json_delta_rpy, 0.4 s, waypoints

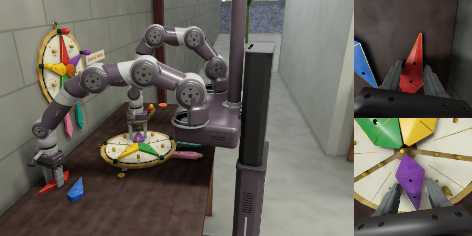R 406 -68 32, -1 0 -100, 89 45 -1, 58. L 552 355 14, 1 0 -100, 99 -12 0, 46. Base. Camera -211 1077 642, 32 -87 -37, -94 -33 -2

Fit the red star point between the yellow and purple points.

{"right": {"position": {"x": 1.7, "y": -3.3, "z": 31.2}}, "left": {"position": {"x": -0.4, "y": -0.8, "z": 31.2}, "grip": 0.44}, "base": {"forward": 0.0, "left": 0.1, "turn_left": 0.0}}
